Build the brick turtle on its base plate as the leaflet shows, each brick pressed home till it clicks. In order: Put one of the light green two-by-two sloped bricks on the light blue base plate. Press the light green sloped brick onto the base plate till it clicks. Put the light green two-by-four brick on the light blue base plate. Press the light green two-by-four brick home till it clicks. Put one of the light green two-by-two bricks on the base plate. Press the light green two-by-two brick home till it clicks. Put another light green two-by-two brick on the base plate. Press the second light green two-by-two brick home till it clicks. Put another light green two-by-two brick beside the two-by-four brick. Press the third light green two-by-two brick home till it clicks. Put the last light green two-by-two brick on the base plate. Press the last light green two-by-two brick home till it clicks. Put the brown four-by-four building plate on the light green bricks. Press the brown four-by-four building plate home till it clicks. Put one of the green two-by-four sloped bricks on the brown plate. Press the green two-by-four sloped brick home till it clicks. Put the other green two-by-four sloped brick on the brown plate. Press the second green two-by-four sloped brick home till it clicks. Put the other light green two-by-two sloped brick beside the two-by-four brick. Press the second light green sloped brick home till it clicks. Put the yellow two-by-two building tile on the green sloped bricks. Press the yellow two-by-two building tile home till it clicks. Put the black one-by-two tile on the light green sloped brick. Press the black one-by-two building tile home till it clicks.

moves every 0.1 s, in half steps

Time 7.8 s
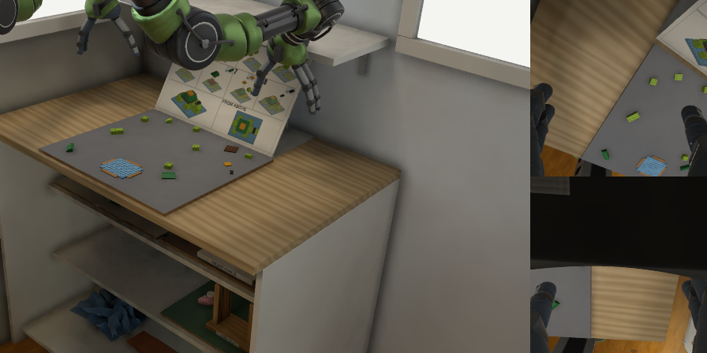C528 R521645608505599509587500450126t500425646i512574647m488574647e470592534 L410651689509599506597492478126t500575645i512426647m488426647e362607607

R499498498 L499498498
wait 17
R498498494500502500500t500501500i500499500m500499500 L501498494t500499500i500501500m500501500
R489496480504514502500t500509500i500491500m500491500 L500502484504502499500t500491500i500509500m500509500
R478494464511528504500t500512500i500488500m500488500 L500508474509504498500t500488500i500512500m500512500
R466492443518548509500t500511499i500489499m500489499 L499512464513504497500t500489500i500511500m500511500
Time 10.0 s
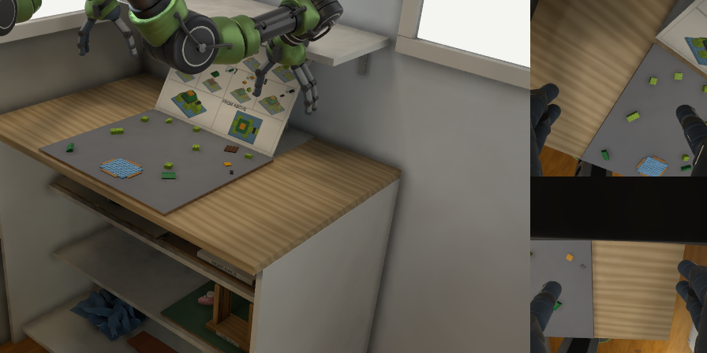C528 R521645607505599509585500448120t500431646i512568647m488568647e468594532 L410652688509599507597492478120t500570646i512432647m488432647e362608605

R459490430523564512500t500510499i500490499m500490499 L499514457516504497500t500489500i500511500m500511500
R454488424524574517500t500511500i500489500m500489500 L499516449520506496500t500489500i500511500m500511500
R454488424525578521500t500512500i500488500m500488500 L499520442525508495500t500489500i500511500m500511500
R453488427526578523500t500512500i500488499m500488499 L499524436527510496500t500489500i500511500m500511500
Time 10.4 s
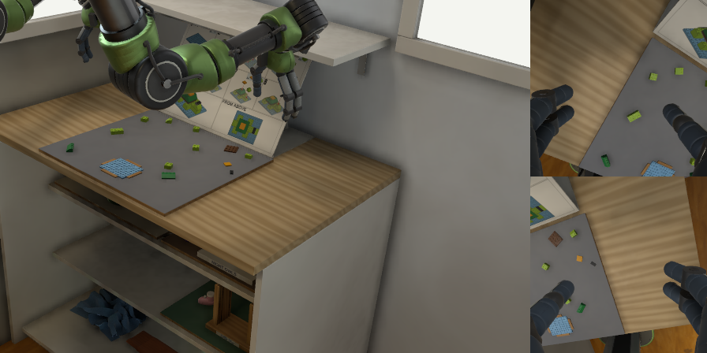C528 R514643596503598520559514421088t500447646i512552647m488552647e456605517 L410655681512598516596493474089t500554646i512448647m488448647e359611595

R453490427526578525500t500512495i500488494m500488494 L500526433529510494500t500489497i500511496m500511496
R453490427526576528500t500512490i500487489m500487489 L501526432530510496500t500489492i500511491m500511491
R453490427524576529500t500513485i500487486m500487486 L498526432530510496500t500488486i500513485m500513485
R455488426524576532500t500512489i500489490m500489490 L498526432529510497500t500488487i500512488m500512488
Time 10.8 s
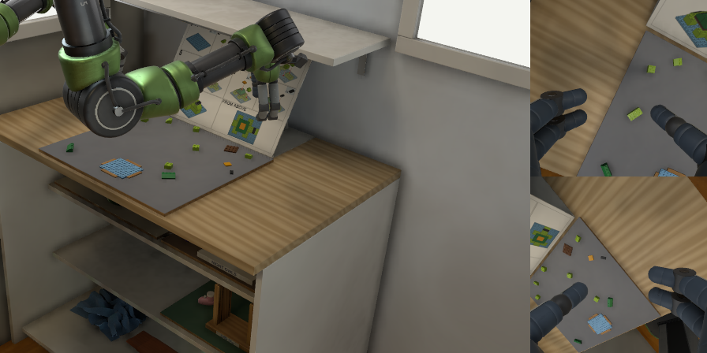C528 R507642585500595532520532407054t500463636i512534636m488534636e440612502 L410659671515594531595495468058t500539638i512464638m488464638e354613579

R454490424522576533500t500511494i500490495m500490495 L498526434529510497500t500489491i500510492m500510492
R451488424522574536500t500510498i500491498m500491498 L499522442524508498500t500496499i500502499m500502499
R451490424522572536500t500506499i500494499m500494499 L499518452519506498500t500500498i500500499m500500499
R453490430519560533500t500506499i500494499m500494499 L498514460514504499500t500496498i500503499m500503499
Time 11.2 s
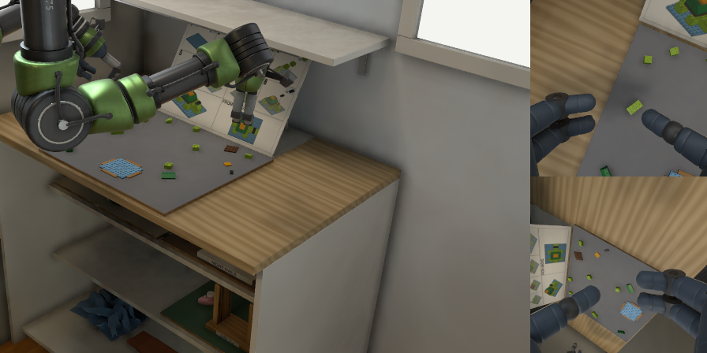C528 R500640574498590544476542413031t500475630i512523631m488523631e423613491 L410662662518589542593499463042t500530631i512471631m488471631e349612566

R459490438514546527500t500501500i500499500m500499500 L499512467510504500500t500498498i500502499m500502499
R473492458508528516500t500505498i500497499m500497499 L498510476507502499500t500498500
Rt500503500i500497500m500497500
R494498489t500505498i500496499m500496499
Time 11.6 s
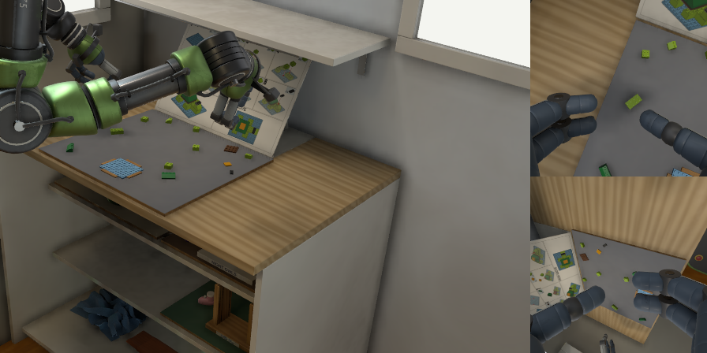C528 R495639566498587550455543422025t500479629i512521630m488521630e412611486 L410664658519587546592500462038t500528629i512473630m488473630e346612561

Rt500501501i500498501m500498501
Rt500504498i500497499m500497499
Rt500499501i500500501m500500501
L499498498
hold
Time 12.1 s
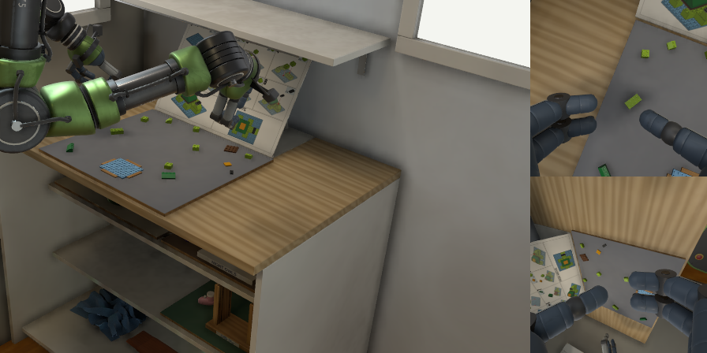C528 R495639566498587550454543423020t500481629i512518631m488518631e412611486 L410664658519587546592500462038t500528629i512473630m488473630e346612561

Ri500501500m500501500
R497500497 L499498498
hold
hold
L497498497
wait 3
B504500504
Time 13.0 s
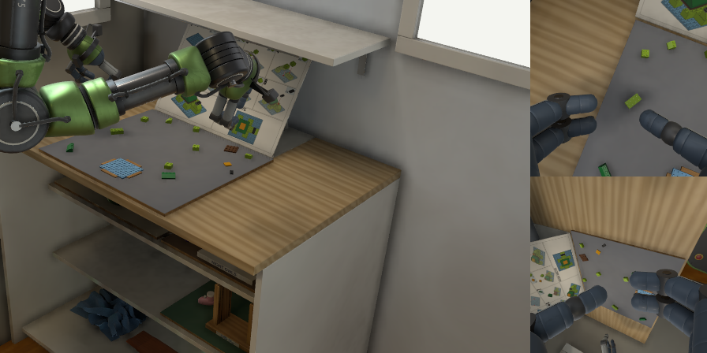C528 R494639566498587550454543423021t500481629i512519631m488519631e411611486 L410664658519587546592500462038t500528629i512473630m488473630e346612561

B515499515
B530497529
R504502505 B542496539
B545497542
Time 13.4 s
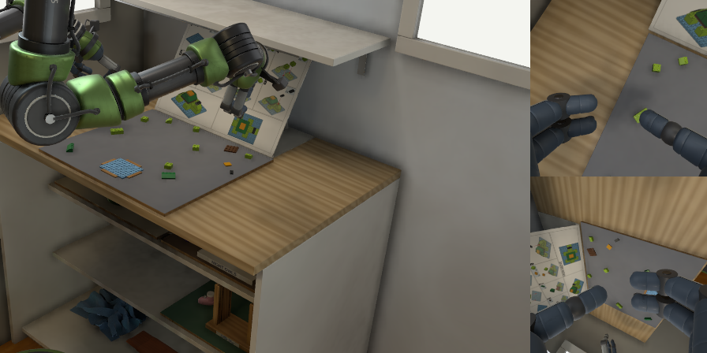C528 R499639583494587550460544419021t500481629i512519631m488519631e422611495 L407664667515586548595500470038t500528629i512473630m488473630e351612565

L509504506 B540498536
B526498524
hold
hold
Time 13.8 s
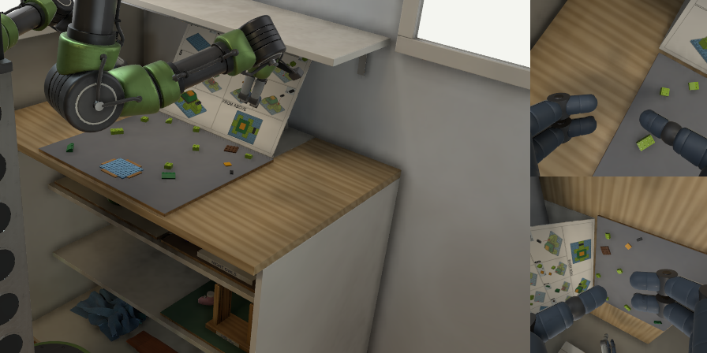C528 R504640598490587548465542417021t500481629i512519631m488519631e432611505 L408665677512587548597500476038t500528629i512473630m488473630e357611570

hold
hold
hold
hold
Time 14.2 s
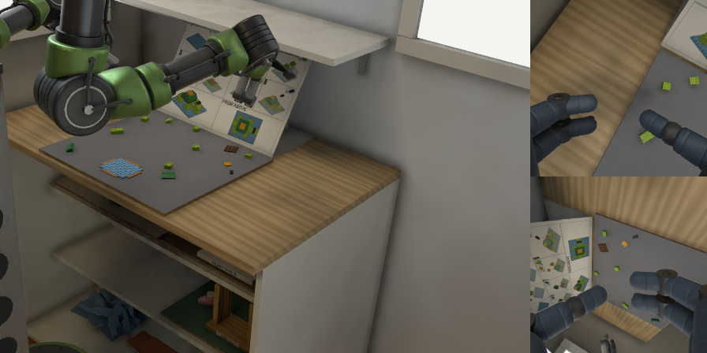C528 R503639595491587549465543417021t500481629i512519631m488519631e432611505 L406664675512586549597500475038t500528629i512473630m488473630e357611570

hold
hold
hold
hold
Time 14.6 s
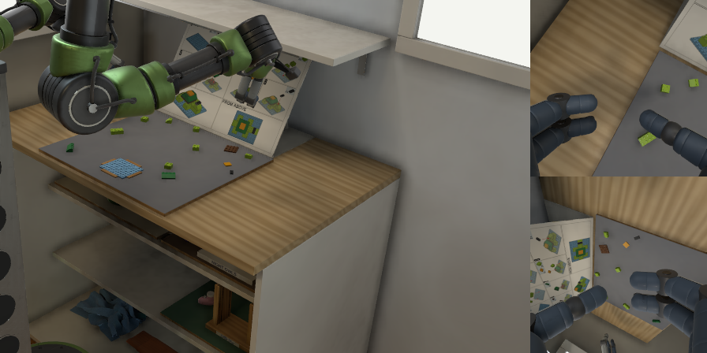C528 R503639596491587549465543417021t500481629i512519631m488519631e432611505 L407664675512586549597500475038t500528629i512473630m488473630e357611570

hold
hold
L501500502
hold
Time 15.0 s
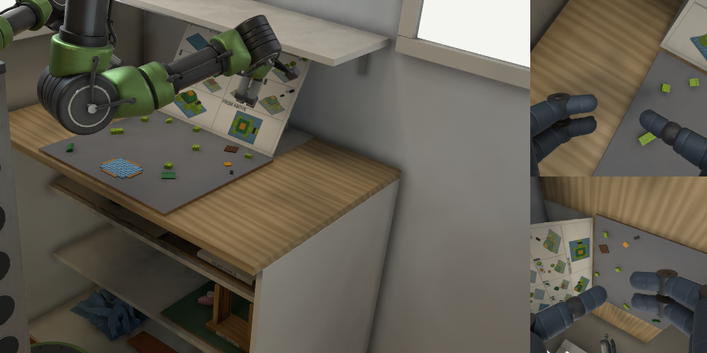C528 R503639596491587549465543417021t500481629i512519631m488519631e432611505 L407664675512587549597500475038t500528629i512473630m488473630e357612570

R499502503500498496500
R498510513500490484500
R498522524497480469500
R499536538497466453500
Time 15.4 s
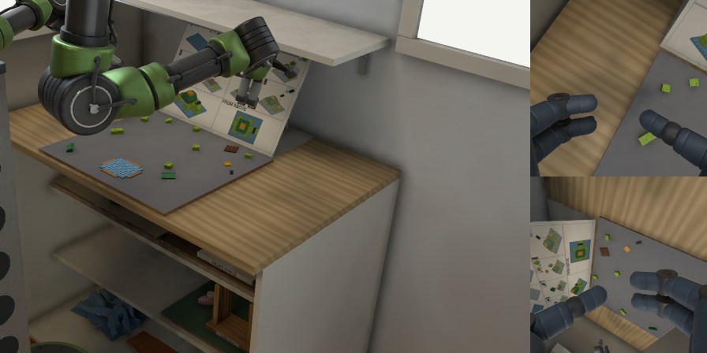C528 R503641598496588548474545415021t500481629i512519631m488519631e433611505 L407664675512587549597500475038t500528629i512473630m488473630e357612570

R499546545494456443500
R499554549492448437500
R498556550491444438500
R499558552490438441500
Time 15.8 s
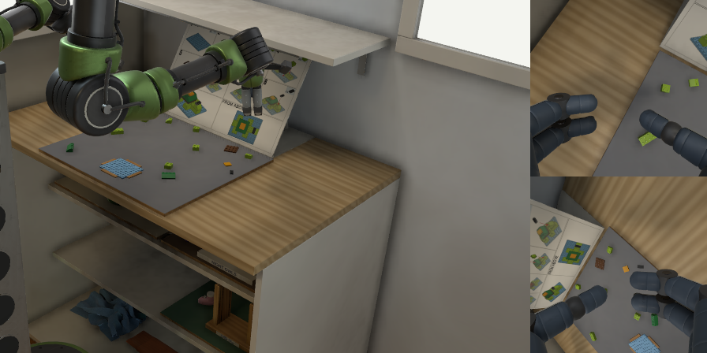C528 R504649606512589545512544411021t500481629i512519631m488519631e436612505 L407664675512587549597500475038t500528629i512473630m488473630e357612570

R500562554487436444500
R501564556485432448500
R501566556485428453500
R502568557486426457500
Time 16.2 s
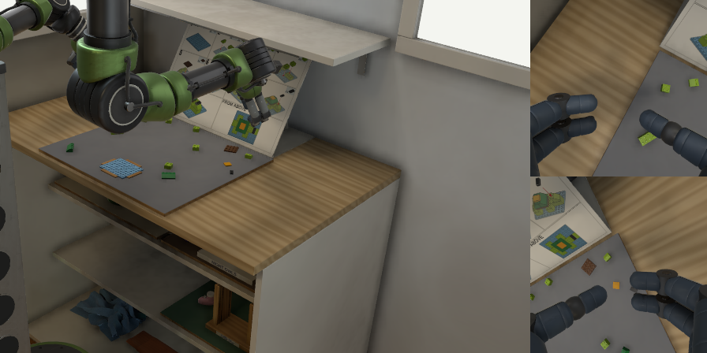C528 R504660614520588544553528420021t500481629i512519631m488519631e443613511 L407664675512587549597500475038t500528629i512473630m488473630e357612570

R502570557485424460500
R502572557484424463500
R502572557484422463500
R501574560485422464500
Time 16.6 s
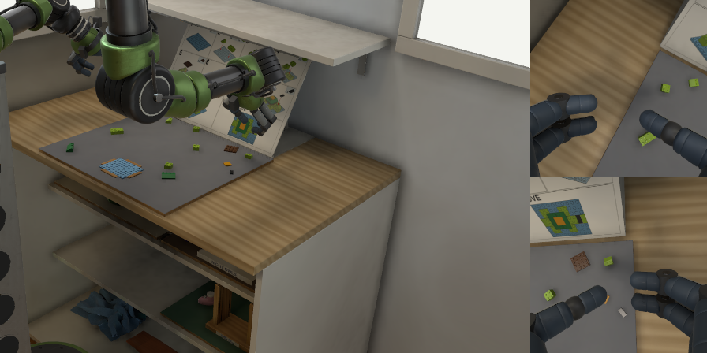C528 R505671623520587545585508447021t500481629i512519631m488519631e452612522 L407664675512587549597500475038t500528629i512473630m488473630e357612570

R502576562484424463500
R502582562483426461500
R501582560483432461500
R500578554488446468500
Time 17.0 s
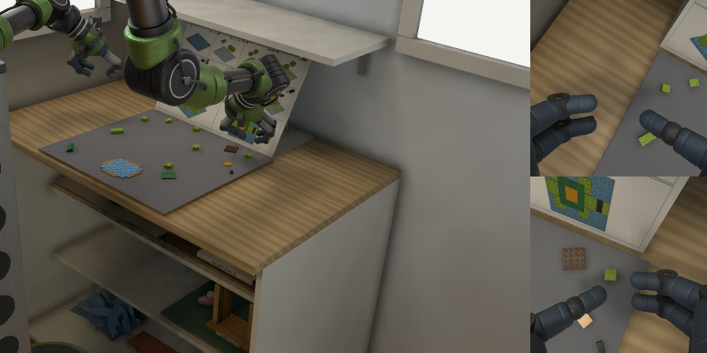C528 R505682632520587545597488479021t500481629i512519631m488519631e462609536 L407664675512587549597500475038t500528629i512473630m488473630e357611570

R500564542491462477500
R499542526494478487500
hold
hold
